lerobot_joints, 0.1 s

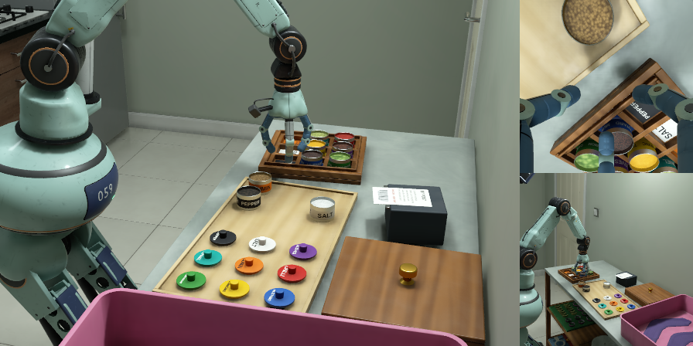R joints -21 30 105 -5 36 -84, 444 178 884, 1 1 -100, -32 95 0, 62, tips 0 -39 147, 34 19 147, -34 20 147. Torso joints 271. Base. Camera 765 -1198 1484, -25 87 -42, 96 27 0
{"j1.pos": -21.0, "j2.pos": 30.3, "j3.pos": 104.9, "j4.pos": -4.7, "j5.pos": 36.4, "j6.pos": -84.3, "grip.pos": 43, "thumb_x.pos": 0.0, "thumb_y.pos": -38.6, "thumb_z.pos": 146.8, "index_x.pos": 33.9, "index_y.pos": 19.3, "index_z.pos": 146.7, "middle_x.pos": -33.6, "middle_y.pos": 19.5, "middle_z.pos": 146.7, "t1.pos": 271.2, "forward.pos": 0.0, "left.pos": 0.0, "turn_left.pos": 0.0}

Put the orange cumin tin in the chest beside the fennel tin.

{"j1.pos": -17.3, "j2.pos": 26.7, "j3.pos": 112.1, "j4.pos": -4.4, "j5.pos": 32.8, "j6.pos": -87.9, "grip.pos": 43, "thumb_x.pos": 0.0, "thumb_y.pos": -38.6, "thumb_z.pos": 146.9, "index_x.pos": 33.8, "index_y.pos": 19.5, "index_z.pos": 147.0, "middle_x.pos": -33.5, "middle_y.pos": 19.7, "middle_z.pos": 147.0, "t1.pos": 271.2, "forward.pos": 0.0, "left.pos": 0.0, "turn_left.pos": 0.0}
